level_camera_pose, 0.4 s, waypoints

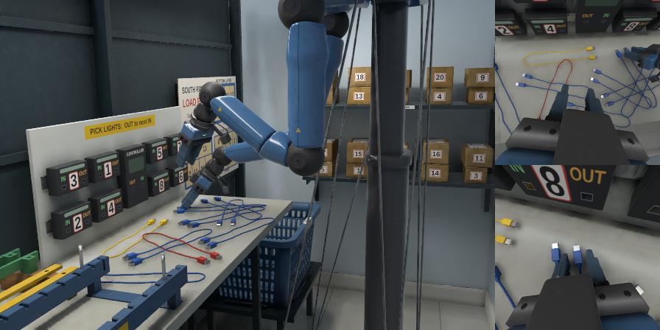R -242 471 1745, -64 77 -8, -13 0 99, 34. L -191 251 1417, -41 87 28, 57 0 82, 34. Base. Camera 495, 0 19 98, 100 3 0
R440618686436577492487500599034 L452563604459587528557500582034 B500500500

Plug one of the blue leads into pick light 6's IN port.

R440618686436577492487500599000 L453563604
